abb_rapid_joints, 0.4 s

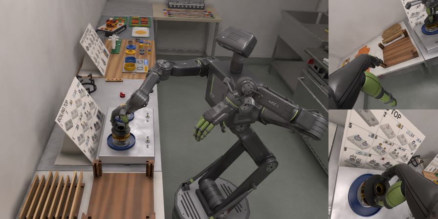R joints 98 -6 -99 51 -113 97 -78, 612 -4 154, -2 -1 -100, 67 -74 0, 40, tips 15 16 125, 24 71 125, 6 71 125, -10 43 56, -22 42 51. L joints 34 110 4 120 108 -81 30, 333 375 353, 0 0 -100, -100 0 0, 96, tips 15 12 123, 21 -106 124, 4 -106 125, -13 -107 122, -28 -104 102. Torso joints 403. Base. Camera 827 1192 1060, -29 -78 -55, -95 31 5
T_ROB_R: MoveAbsJ [97.9,-5.9,-99.3,50.7,-113.1,96.8,-78.3], vmax, fine, tool0;
T_ROB_R: g_MoveTo 40.2;
T_ROB_R: Set_thumb [15.0,15.9,124.5];
T_ROB_R: Set_index [24.3,70.6,124.9];
T_ROB_R: Set_middle [6.2,71.4,125.4];
T_ROB_R: Set_ring [-10.1,42.7,55.8];
T_ROB_R: Set_little [-21.8,41.9,51.1];
T_ROB_L: MoveAbsJ [33.9,110.4,4.4,120.2,108.3,-80.9,30.1], vmax, fine, tool0;
T_ROB_L: g_MoveTo 96.0;
T_ROB_L: Set_thumb [15.0,12.0,123.1];
T_ROB_L: Set_index [21.1,-105.7,124.2];
T_ROB_L: Set_middle [4.0,-106.2,125.3];
T_ROB_L: Set_ring [-12.6,-106.9,121.5];
T_ROB_L: Set_little [-28.2,-104.4,102.2];
Set_torso [403.1];
Set_base [0.0,0.0,0.0];

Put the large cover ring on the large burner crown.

T_ROB_R: MoveAbsJ [97.1,-5.9,-99.7,50.5,-113.4,96.2,-77.9], vmax, fine, tool0;
T_ROB_R: g_MoveTo 25.3;
T_ROB_R: Set_thumb [16.1,34.5,121.3];
T_ROB_R: Set_index [23.2,62.8,123.1];
T_ROB_R: Set_middle [5.9,61.5,122.2];
T_ROB_R: Set_ring [-10.6,42.3,56.2];
T_ROB_R: Set_little [-21.5,41.9,51.1];
Set_base [0.1,0.0,0.0];
